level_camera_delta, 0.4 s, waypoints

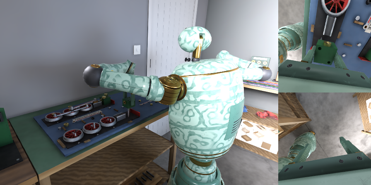R 622 376 1293, 0 100 2, 88 -1 48, 98. L -57 402 960, 0 100 0, -70 0 71, 54. Base. Camera 508, 0 33 94, 100 -1 0

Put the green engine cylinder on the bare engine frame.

R501500500 L500506499500502499485 B500500500
